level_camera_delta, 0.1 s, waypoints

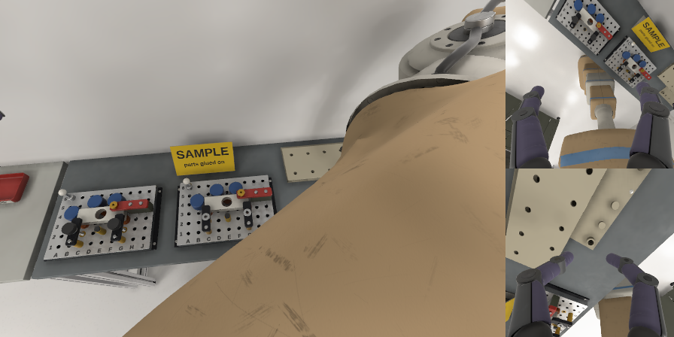R 292 599 338, -4 100 -4, 58 0 -81, 46, tips 0 -31 146, 0 31 146. L -345 196 129, 0 100 0, 66 0 75, 126, tips 0 75 146, 0 -74 147. Base. Head -49 60. Camera 723, 0 87 50, 100 0 0

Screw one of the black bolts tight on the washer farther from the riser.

R569499501502469498501t500500500i500501500 L500500501500500500500 B500500500 E501499
